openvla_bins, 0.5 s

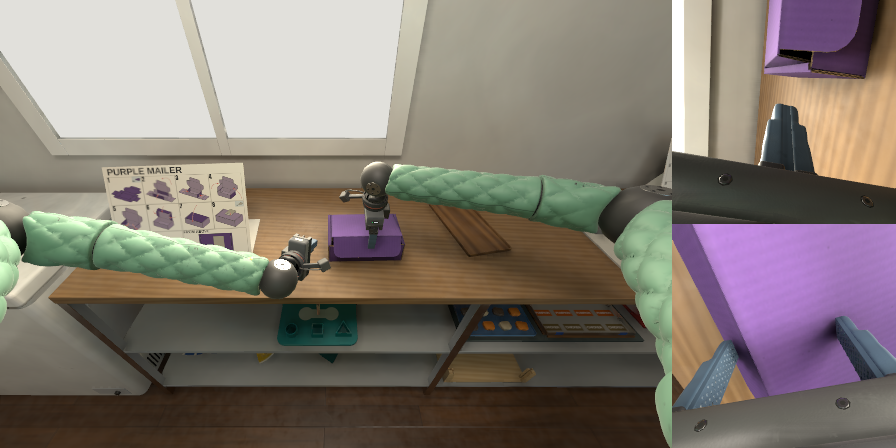R 107 26 834, 0 67 74, 2 -74 67, 91. L -68 57 787, 30 -32 90, -11 92 36, 0. Base. Head 0 40. Camera 1480, 0 -76 -65

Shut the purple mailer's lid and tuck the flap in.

128 115 111 128 128 128 210 124 119 136 101 122 135 0 128 128 128 128 128
